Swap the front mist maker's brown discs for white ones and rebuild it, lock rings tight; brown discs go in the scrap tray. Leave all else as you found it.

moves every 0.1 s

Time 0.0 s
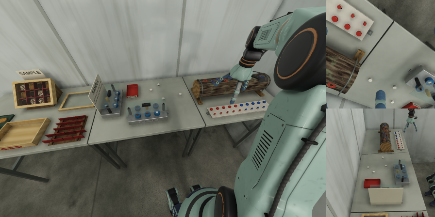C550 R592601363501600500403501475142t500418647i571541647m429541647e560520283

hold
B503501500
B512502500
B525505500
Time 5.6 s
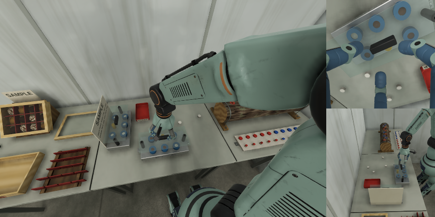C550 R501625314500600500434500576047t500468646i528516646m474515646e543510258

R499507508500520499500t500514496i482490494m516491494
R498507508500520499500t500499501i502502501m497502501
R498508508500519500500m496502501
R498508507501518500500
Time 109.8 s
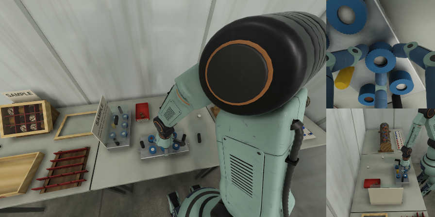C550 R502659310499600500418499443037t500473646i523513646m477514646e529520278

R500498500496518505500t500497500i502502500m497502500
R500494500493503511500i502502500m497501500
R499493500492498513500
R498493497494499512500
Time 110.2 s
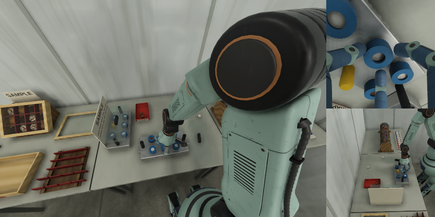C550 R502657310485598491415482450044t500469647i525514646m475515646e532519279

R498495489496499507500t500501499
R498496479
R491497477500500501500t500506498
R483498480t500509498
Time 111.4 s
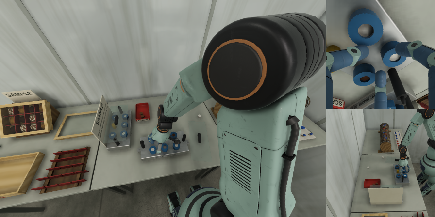C550 R494655312480597489416477450043t500474645i527516646m473516646e531520280

R524501497t500492502
R523502486t500491503
R516502476t500493502
R505503473
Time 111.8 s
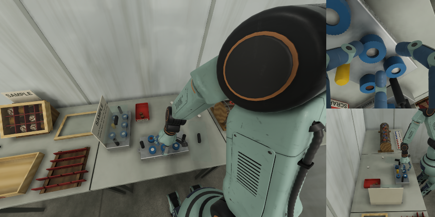C550 R501655307481598489416478450051t500463647i527516646m472516647e534518277

R493504475t500499501
R484502480t500504500
R478500490t500508499
R474500501t500510499
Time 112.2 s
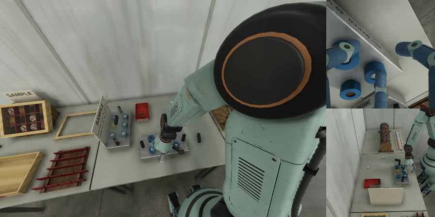C550 R496655300481598488416478451052t500461648i527516646m472516647e532517275

R476500514t500509498
R483500524t500505499
R496500524t500501500
R506500522t500499500
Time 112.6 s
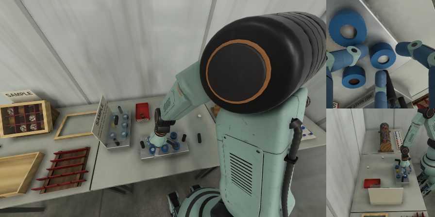C550 R491655309481597488416477451044t500473646i527516646m472516647e529520279

R515500516t500496501
R521501508t500494501
R523501497t500492502
R523501487t500490502
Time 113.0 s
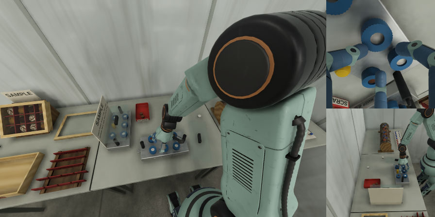C550 R499655312480597489417477450046t500470646i527516646m472516647e532520280

R515502486t500492502
R504503492
hold
hold
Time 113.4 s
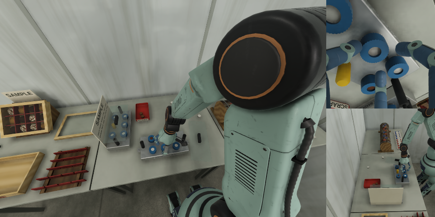C550 R501656309481597489416478450051t500463647i527516646m472516647e534519279

R501501488t500502500
R501500479t500503500
R494500477t500506499
R485500480t500508499
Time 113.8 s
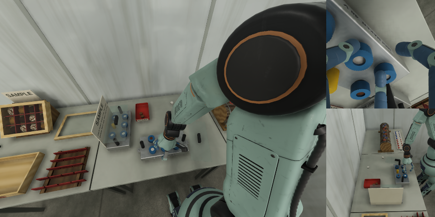C550 R500656302481597488416478450053t500460648i527516646m472516647e533517276

R477500490t500510498
R474500501t500511498
R477500514
R484500522
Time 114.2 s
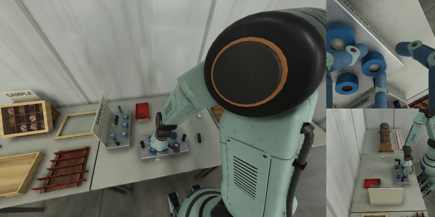C550 R491656304481597488416478451045t500472646i527516646m472516647e530518277

R496500523t500498500
R506500521t500497501
R515500516t500495501
R522500509501498500500t500493502
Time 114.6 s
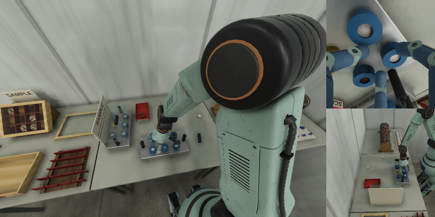C550 R494656312480597489417477450043t500475645i527516646m472516647e530520281

R526500498502489497500t500491502
R525501489505478493500t500490503
R516507490509465491500t500492502
R506512497511456491500t500496501
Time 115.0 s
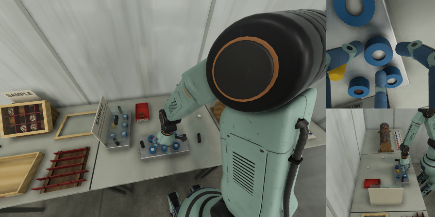C550 R502658310494600493442491419050t500465648i527516646m472516647e531519279

R501510500509453494500t500502500
R500505500506453497500t500507499i497498501m505497500
R500502500503460499500t500508499
R500500500501476500500t500507499i496498500
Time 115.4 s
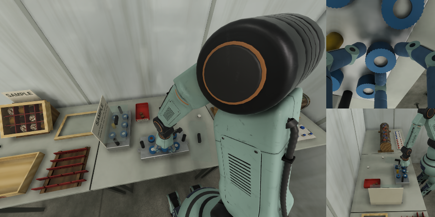C550 R502660310500600500502500400042t500471647i525514647m476514647e528520279

R500500500501509500500t500503499m503498499
R500500500500542500500t500507497i491495496m509495496
R500500500500556500500t500512496i484491493m516491493
R500500500500559499500t500515494i481490491m518489491
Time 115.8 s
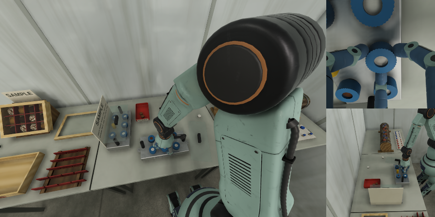C550 R502660310500600500455500411037t500473646i524513646m478514646e528520279

R500500500500560499500
R500500500500557500500t500510496i486493494m513491494
R500499500500548500500t500503499i495498499m504497499
R500499500500533500500t500499500i501501500m499501500
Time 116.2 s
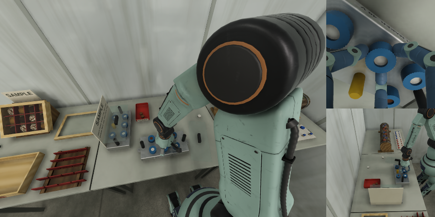C550 R502660310500600500404500473037t500473646i523513646m478514646e528520279

R500500500500496500500t500497500i503502500m497502500
R500500499500460500500t500497500i503502500m497502500
R500500499500445500500
R500500500500441500500m498501500
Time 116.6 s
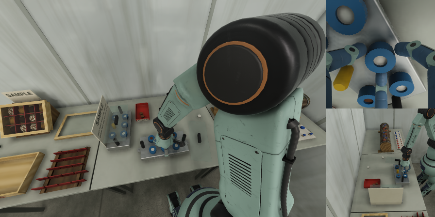C550 R502660310500600500422500438044t500470646i526515646m475515646e528520279

R500500500500441501500t500499500i501501500m498501500
R500500500500443501500t500504500i496498500m503497500
R500500500500452500500
R500500500500467500500
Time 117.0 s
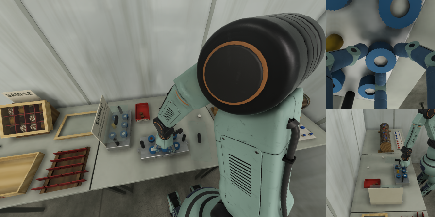C550 R502660310500600500498500400040t500472646i525514647m476514647e528520279

R500500500500504500500i496498499m504498499
R500500500500540500500t500508497i489493495m511495495
R500500500500556499500t500513494i482490491m517490491
R500500500500559499500t500512495i483491492m515490492
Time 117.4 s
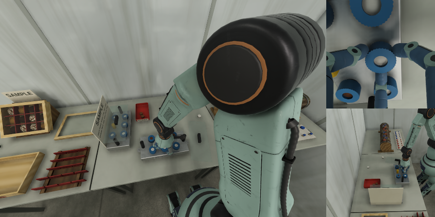C550 R502660310500600500454500411037t500473646i523513646m478514646e528520279

R500500500500558500500t500513495i482490492m516489492
R501500500500556500500t500510497i487493495m512492495
R500499500500549500500t500503499i495498499m504498499
R500499500500533500500t500499500i501500500m499501500
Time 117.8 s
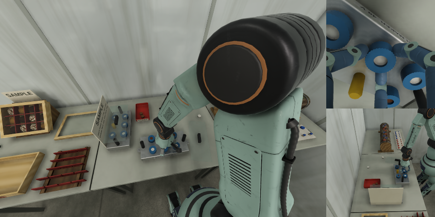C550 R502660310500600500402500478037t500473646i524513646m478513646e528520279

R500500500500496500500t500497500i503502500m497502500
R500500500500460500500
R500500500500444500500
R500500500500442500500m499501500
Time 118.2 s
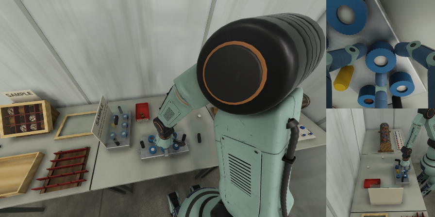C550 R502660310500600500429500429043t500470646i526515646m475515646e528520279

R500500500500442500500t500499500i501501500m498501500
R500500500500443500500t500503501i497498501m502498501
R500500500500452500500
R500500500500468500500t500504501
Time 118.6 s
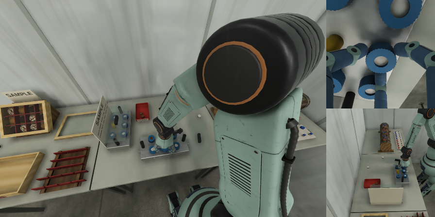C550 R502660310500600500498500400040t500472647i525514647m476514647e528520279

R500500500500504500500t500503499i495498498m504497499
R500500500500538500500t500508496i489494495m511494495
R500500500500554500500t500510495i486493493m514492493
R500500500500557500500t500508497i488495495m511493495
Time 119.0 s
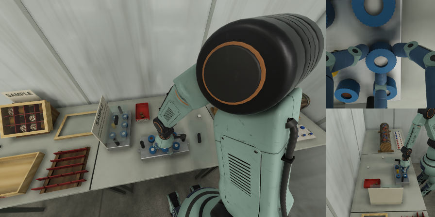C550 R502660310500600500447500415036t500474646i524512646m478513646e528520279

R500499500500557500500t500510496i485493494m514492494
R500499500500555500500t500509497i487494495m512493495
R500499500500547500500t500503499i495498499m504498499
R500499500500537500500t500499500i501501500m499501500
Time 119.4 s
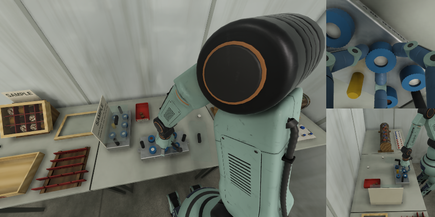C550 R503660310500600500403500475037t500473646i525512646m478514646e528520279

R500499500500521500500t500497500i503502500m497502500
Rt500497500
hold
Ri501501500m498501500
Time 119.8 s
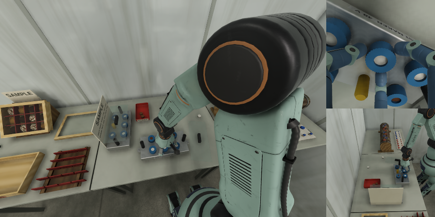C550 R503660310500600500401500487043t500470646i527514646m475515646e528520279

R500500499500496500500t500498500i501502500m498501500
R500500499500477500500
R500500500500457500500
R500500500500447500500m499500500
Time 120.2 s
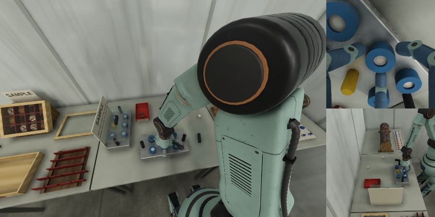C550 R502660310500600500416500445047t500469646i528516646m473516646e528520279

R500501500500446500500
R500500500500446500500
R500500500500446500500t500504500i496498500m503498500
R500500500500454500500
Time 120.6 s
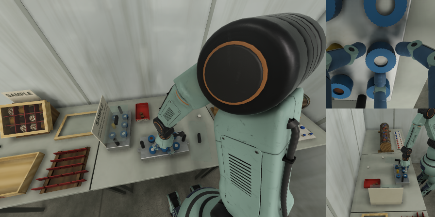C550 R503660310500600500481500402044t500470646i526515646m474515646e528520279

R500501500500465500500m503499501
R500500500500489500500t500504500i496498500m503498500
R500500500500512500500t500499500i496498500m504498500
R500500500500530500500t500505498i492496497m508496497
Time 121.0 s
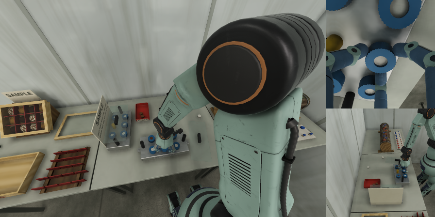C550 R503660310500600500487500401039t500472646i524513647m477514647e528520279

R500500500500542500500t500518492i477488488m523486488
R500500500500543500500t500530484i464482475m534478475
R500500500500537500500t500532482i461482471m535475471
R500499500500522500500t500531483i460484472m533473473
